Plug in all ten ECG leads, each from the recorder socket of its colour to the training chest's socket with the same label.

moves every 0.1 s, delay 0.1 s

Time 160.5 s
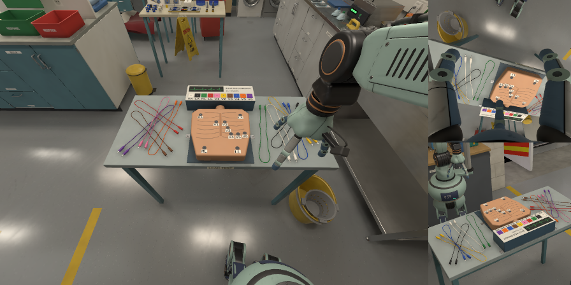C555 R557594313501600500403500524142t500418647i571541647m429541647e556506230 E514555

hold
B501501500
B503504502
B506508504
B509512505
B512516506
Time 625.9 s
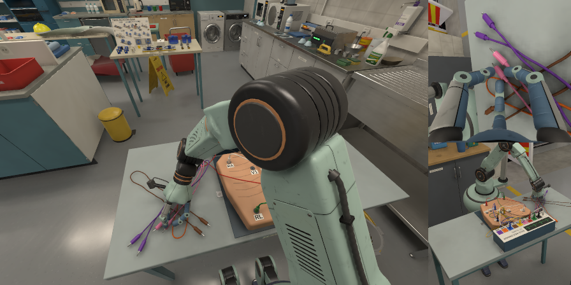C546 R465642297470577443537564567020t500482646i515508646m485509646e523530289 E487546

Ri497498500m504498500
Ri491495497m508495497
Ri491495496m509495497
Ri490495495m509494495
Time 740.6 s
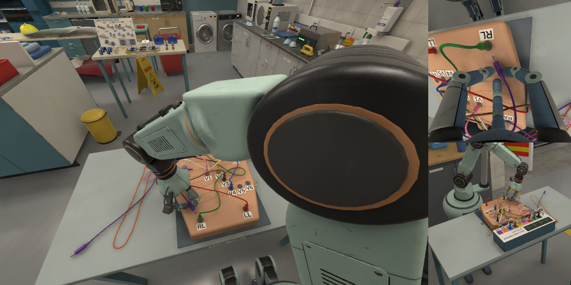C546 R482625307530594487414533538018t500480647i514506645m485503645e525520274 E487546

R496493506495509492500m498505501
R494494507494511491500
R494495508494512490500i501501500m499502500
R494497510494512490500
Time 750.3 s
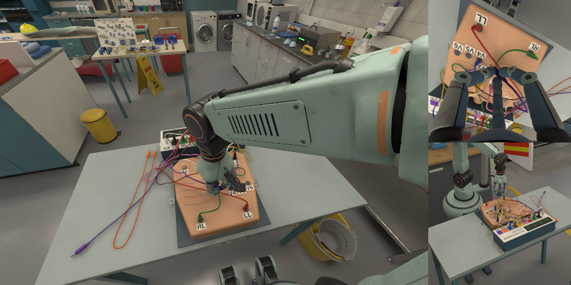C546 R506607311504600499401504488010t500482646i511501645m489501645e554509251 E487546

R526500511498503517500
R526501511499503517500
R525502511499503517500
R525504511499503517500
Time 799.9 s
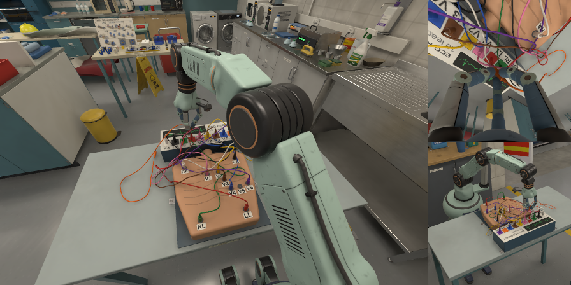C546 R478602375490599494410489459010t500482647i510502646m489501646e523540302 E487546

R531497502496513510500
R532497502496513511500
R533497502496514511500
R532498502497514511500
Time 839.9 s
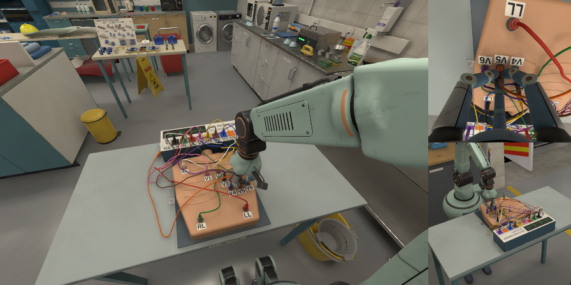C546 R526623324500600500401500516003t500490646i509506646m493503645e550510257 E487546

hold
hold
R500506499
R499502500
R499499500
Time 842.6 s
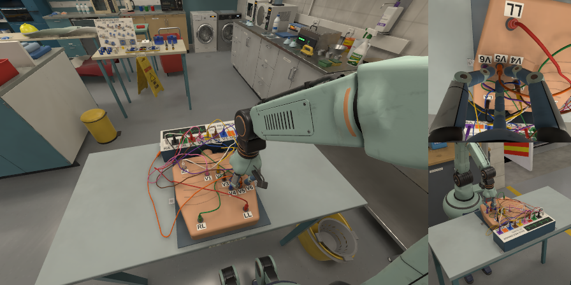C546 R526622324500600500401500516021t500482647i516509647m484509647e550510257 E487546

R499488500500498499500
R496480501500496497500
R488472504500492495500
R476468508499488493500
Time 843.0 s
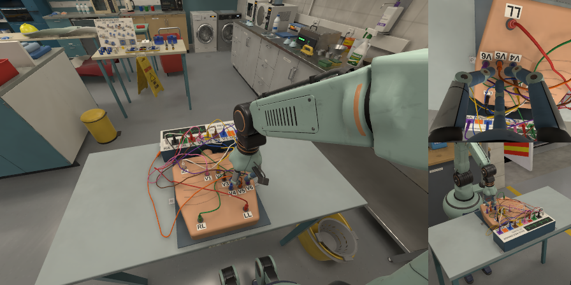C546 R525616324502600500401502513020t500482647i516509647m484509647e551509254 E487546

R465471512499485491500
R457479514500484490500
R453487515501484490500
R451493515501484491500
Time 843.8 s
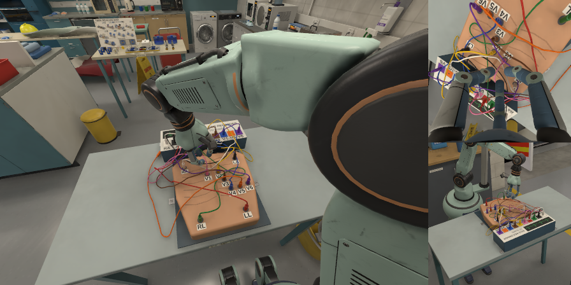C546 R490602336528596509409529471020t500482647i516509647m484509647e533517272 E487546

R452506515505484492500
R452507514505484492500
R453509514505484492500
R452511515506484493500
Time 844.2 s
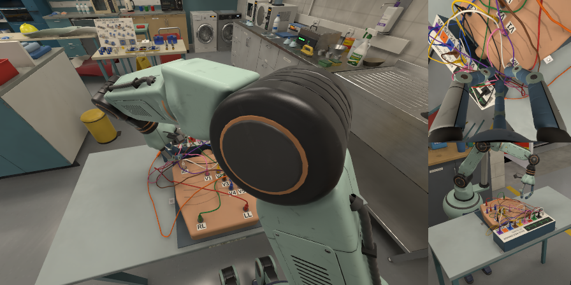C546 R470603342537590522423543453020t500482647i516509647m484509647e515527279 E487546

R454513515507484494500
R454516514507484494500
R456519513508484494500
R457524513509484494500
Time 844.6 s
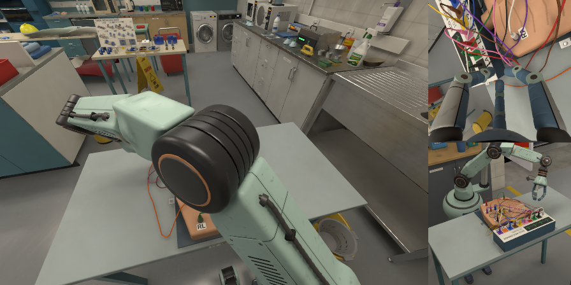C546 R449609349539583539441555441020t500482647i516509647m484509647e498540282 E487546

R463526512508485495500
R472529509507486496500
R482528506506489497500
R491525503505492498500
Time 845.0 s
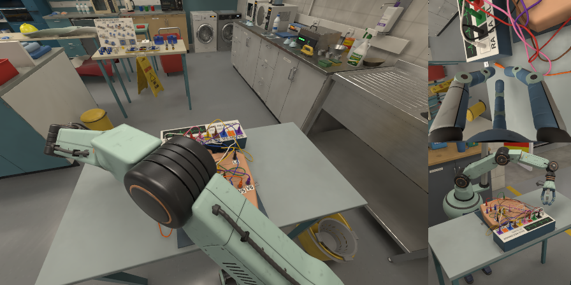C546 R433619354536575556460567437020t500482647i516509647m484509647e487553282 E487546

R497517501
R500510500501498500500
R500505500
R500502500
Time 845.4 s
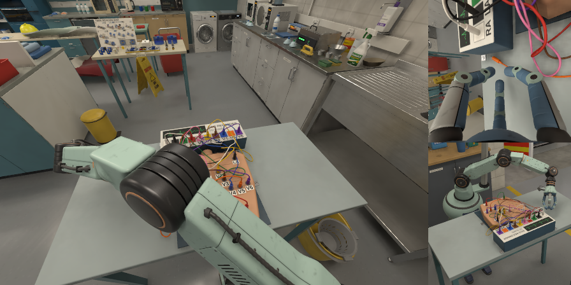C546 R430627355533571562467570437020t500482647i516509647m484509647e485556282 E487546

hold
hold
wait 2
R502501508500499500500
R505503517
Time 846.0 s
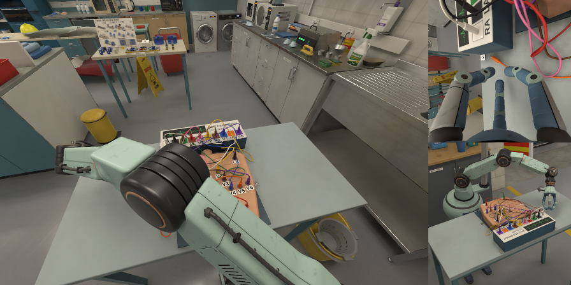C546 R430628355532571562467570437020t500482647i516509647m484509647e485556282 E487546

R508506524500498500500
R509510527500497500500
R508515525500497500500
R507520522500497500500
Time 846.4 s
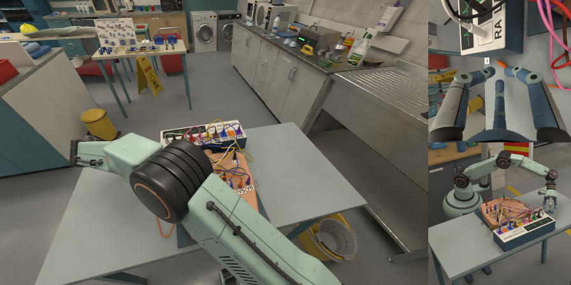C546 R433630364531571563469570436020t500482647i516509647m484509647e486558286 E487546

R504522515500497500500
R503522509
R502517504501499500500
R501512502
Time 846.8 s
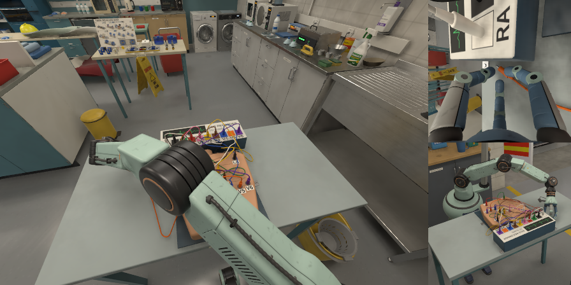C546 R435639372529571564471570435020t500482647i516509647m484509647e486563290 E487546

R500506501
Ri500501500m500501500
hold
Ri500503501m499503501
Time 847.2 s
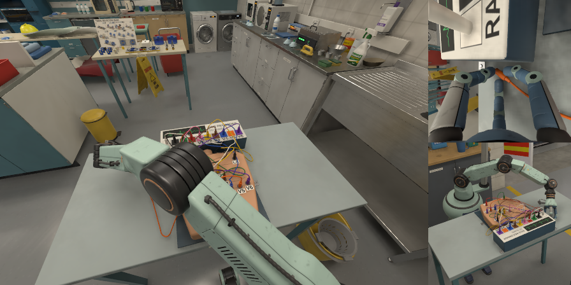C546 R435642372528571565472571435018t500482647i515507646m485507646e486564291 E487546

hold
Ri496500501m503500501
Ri490497496m510497497
hold
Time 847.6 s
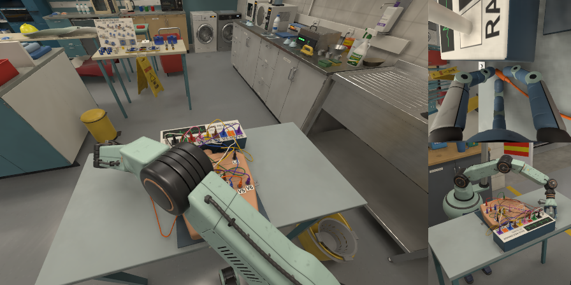C546 R435642372528571565472571435017t500482647i515506646m485507646e486564291 E487546

Ri494499498m506499498
Ri495501499m504501499
hold
hold
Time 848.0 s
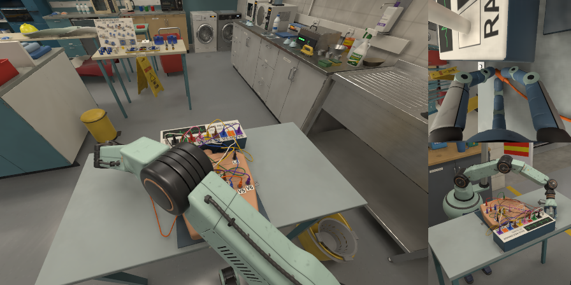C546 R435643372528571565472571435013t500482647i512505646m488504646e486564290 E487546

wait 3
R500496500
R500492500
R500493501
Ri495499498
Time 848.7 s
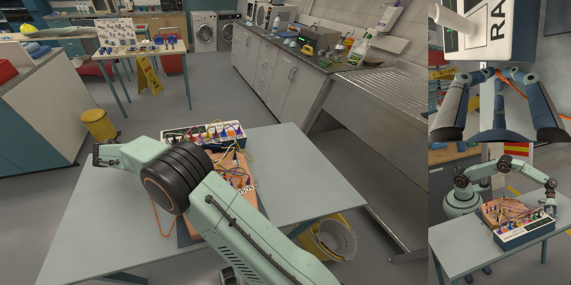C546 R435640372528571565472571435014t500482647i511506646m488506646e486563290 E487546

R500500500m505499498
hold
hold
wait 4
Ri484492491m517492491
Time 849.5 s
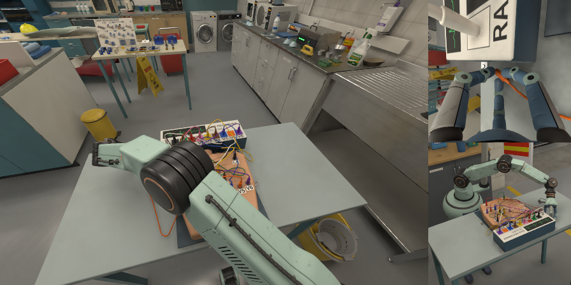C546 R435640372528571565472571435013t500482647i511506646m488505646e486563290 E487546

Ri483491490m518492490
Ri484493491m517494491
Ri485498493m516498493
Rm515500493
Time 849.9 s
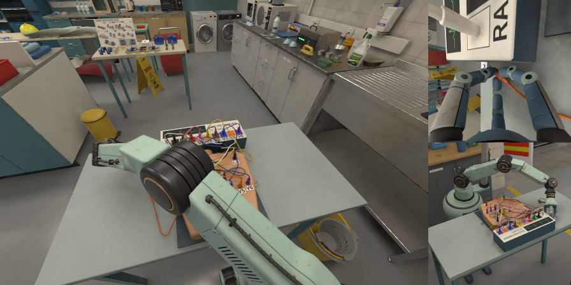C546 R435640372528571565472571435010t500482647i511501645m489500645e486563290 E487546

hold
hold
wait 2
R498495497
R496489493499501500500
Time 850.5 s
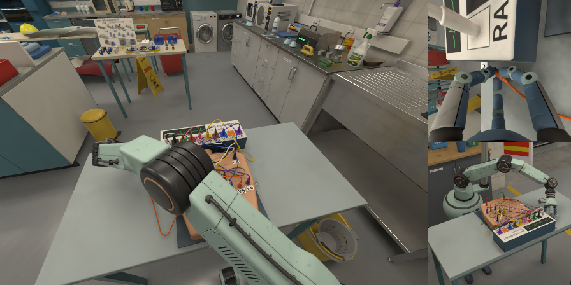C546 R435640372528571565472571435010t500482647i511501645m489501645e486563290 E487546

R493483487496504502500
R491480482493507504500
R491475477491510505500
R493470474489512506500
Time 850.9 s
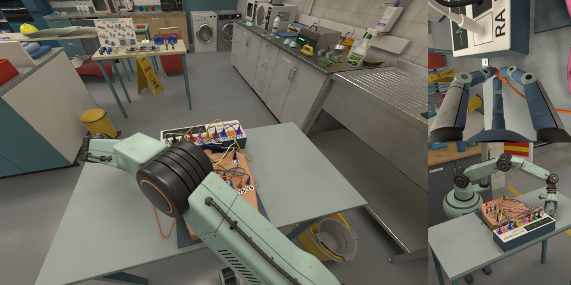C546 R433634367530575559466566433010t500482647i511501645m489501645e486561288 E487546

R497467473488513506500
R501466474489513507500
R506466476489513508500
R511464478489513508500
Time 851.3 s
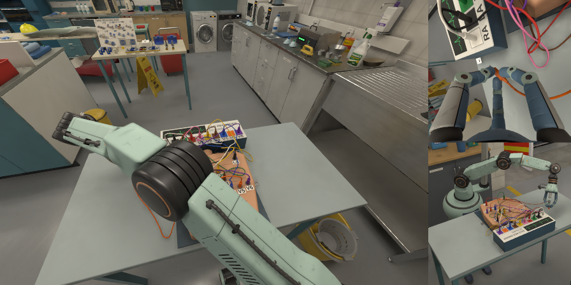C546 R431621355531586541448551432010t500482647i511501645m489501645e486558286 E487546

R516465482490513508500
R521466484490514509500
R526467487490514509500
R530469490491513510500
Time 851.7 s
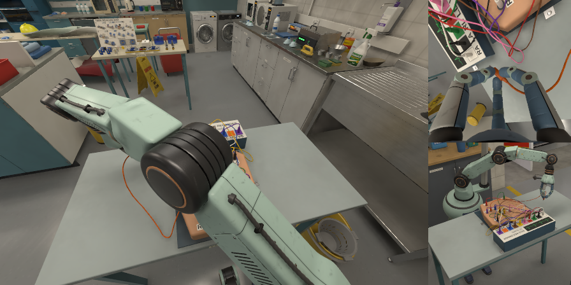C546 R437606346525594522429533438010t500482647i511501645m489501645e495546285 E487546

R533472494492514510500
R536474497492514510500
R537478500492513511500
R539480502493513511500
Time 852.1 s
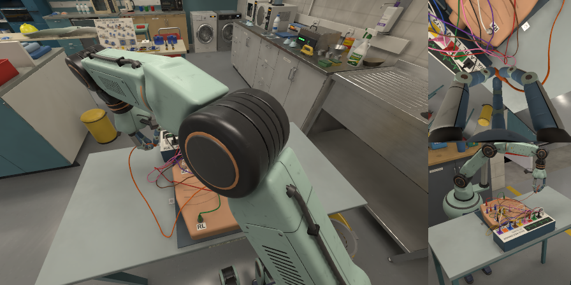C546 R451594342513599506414514451010t500482647i511501645m489501645e510533284 E487546

R542483505494513511500
R542487508494513511500
R542491510495513512500
R541494511496513512500
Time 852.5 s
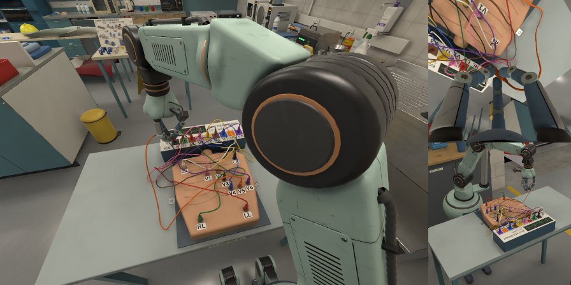C546 R468586344495600496405494468010t500482647i511501645m489501645e527522281 E487546

R543497513496513512500
R542500515497512512500
R541503516498513512500
R540505516498513512500
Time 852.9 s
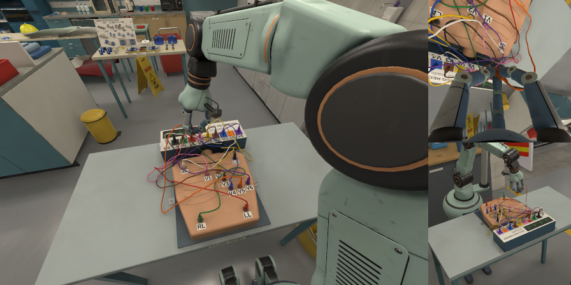C546 R486585349475597493404475487010t500482647i511501645m489501645e540517276 E487546

R540507517499513512500
R538510519499513512500
R537513520500513513500
R537515520501513513500
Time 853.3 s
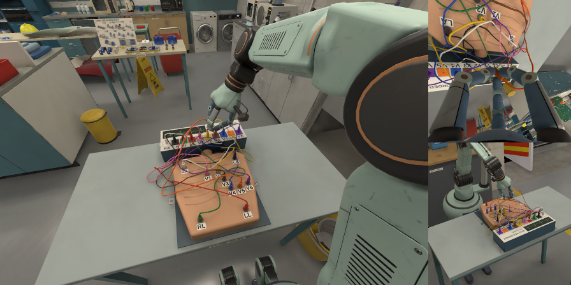C546 R502588357457590497410457506010t500482647i511501645m489501645e546516275 E487546

R535517520502512512500
R533519520502512512500
R531521520502513512500
R530522521503513512500
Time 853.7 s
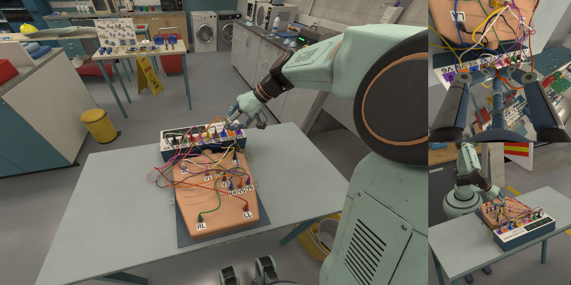C546 R517595366440580508423440521010t500482647i511501645m489501645e551517279 E487546

R525522519503511511500
R520520517503510509500
R515517513502507506500
R510513509502504503500
